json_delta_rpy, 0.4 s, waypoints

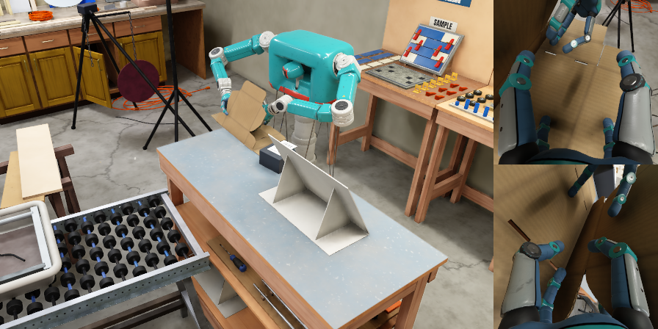R 463 -103 53, 43 80 -41, 85 -21 49, 47, tips 0 -30 123, 30 0 123, 0 31 123, -29 0 123. L 401 5 54, 15 -78 -60, -61 -55 57, 126, tips 0 73 123, 73 0 123, 0 -68 125, -73 0 123. Base. Camera 1774 1494 1067, -56 -63 -54, -75 66 0

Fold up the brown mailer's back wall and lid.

{"right": {"position": {"x": 3.5, "y": 1.1, "z": -1.0}, "rotation": {"roll": 0.0, "pitch": 0.2, "yaw": 0.0}, "grip": 0.26, "thumb": {"thumb_x": 0.0, "thumb_y": -0.5, "thumb_z": -0.4}, "index": {"index_x": 0.2, "index_y": 0.0, "index_z": -0.4}, "middle": {"middle_x": 0.0, "middle_y": -4.1, "middle_z": -0.7}, "ring": {"ring_x": -0.3, "ring_y": 0.0, "ring_z": 0.1}}, "left": {"position": {"x": 2.8, "y": 3.7, "z": -18.9}, "rotation": {"roll": -0.2, "pitch": 2.9, "yaw": 0.4}, "thumb": {"thumb_x": 0.0, "thumb_y": -0.1, "thumb_z": 0.0}, "middle": {"middle_x": 0.0, "middle_y": -38.0, "middle_z": -27.0}, "ring": {"ring_x": -3.8, "ring_y": 0.0, "ring_z": -1.7}}, "base": {"forward": -2.0, "left": 0.2, "turn_left": -0.3}}
